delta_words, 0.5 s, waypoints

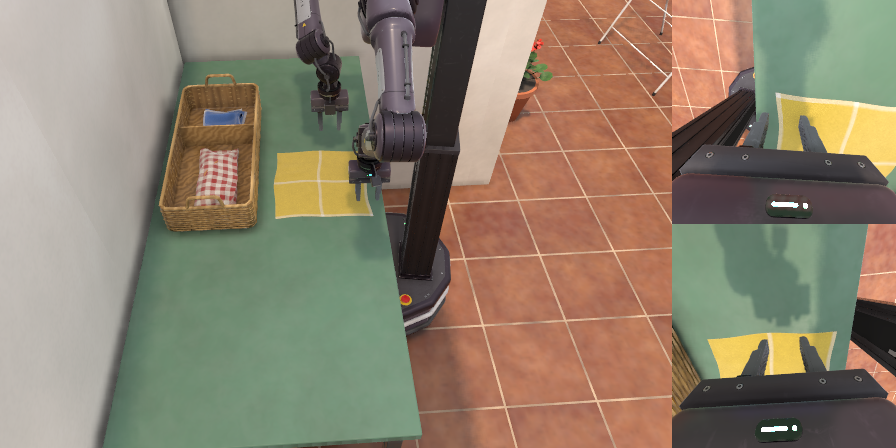R -20 1057 1292, 0 100 0, 100 0 6, 44. L 90 1089 1023, 0 100 0, -100 0 -4, 43. Base. Camera 1149, 0 76 64, 100 0 0

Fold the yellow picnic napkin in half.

R right 99 down 39 near 38 cw 1 L down 6
